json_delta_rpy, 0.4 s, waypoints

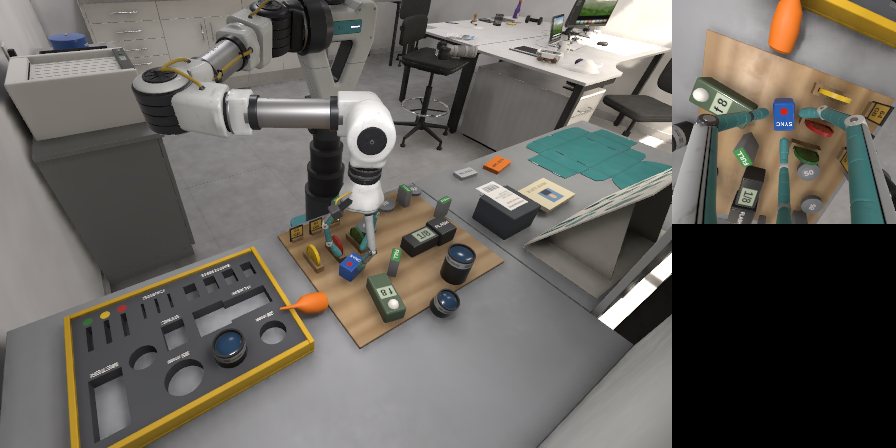R 545 -246 65, -1 0 -100, -99 17 1, 53, tips 0 -33 200, 28 17 200, -28 17 199. Base. Camera 955 -567 598, -63 42 -65, 51 86 5

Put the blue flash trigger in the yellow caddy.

{"arm": {"position": {"x": -0.2, "y": 0.0, "z": -23.6}, "grip": 0.21, "thumb": {"thumb_x": 0.0, "thumb_y": 8.8, "thumb_z": 0.0}, "index": {"index_x": -8.0, "index_y": -4.6, "index_z": 0.0}, "middle": {"middle_x": 6.6, "middle_y": -4.1, "middle_z": 0.0}}, "base": {"forward": 0.0, "left": 0.2, "turn_left": 0.0}}
